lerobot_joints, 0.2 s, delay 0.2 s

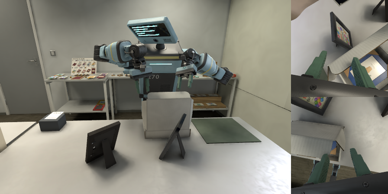R joints 134 32 -97 85 109 -88 32, 553 -150 298, -1 11 -99, 36 -93 -11, 45. L joints 100 31 -58 119 52 -94 25, 541 80 313, 63 -25 -74, -64 -70 -31, 54. Torso joints 412. Base. Camera 1368 -174 536, -95 4 -32, 5 100 0
{"right_j1.pos": 133.6, "right_j2.pos": 31.6, "right_j3.pos": -97.3, "right_j4.pos": 85.1, "right_j5.pos": 109.2, "right_j6.pos": -88.5, "right_j7.pos": 31.7, "right_grip.pos": 41, "left_j1.pos": 99.9, "left_j2.pos": 30.7, "left_j3.pos": -57.6, "left_j4.pos": 119.3, "left_j5.pos": 52.1, "left_j6.pos": -94.0, "left_j7.pos": 25.2, "left_grip.pos": 49, "t1.pos": 411.6, "forward.pos": 0.0, "left.pos": 0.0, "turn_left.pos": 0.0}

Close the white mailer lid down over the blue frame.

{"right_j1.pos": 132.9, "right_j2.pos": 34.7, "right_j3.pos": -97.2, "right_j4.pos": 85.8, "right_j5.pos": 111.1, "right_j6.pos": -81.7, "right_j7.pos": 48.3, "right_grip.pos": 51, "left_j1.pos": 99.3, "left_j2.pos": 27.9, "left_j3.pos": -51.0, "left_j4.pos": 107.2, "left_j5.pos": 63.0, "left_j6.pos": -101.8, "left_j7.pos": 46.0, "left_grip.pos": 56, "t1.pos": 412.4, "forward.pos": 0.0, "left.pos": 0.1, "turn_left.pos": 0.0}
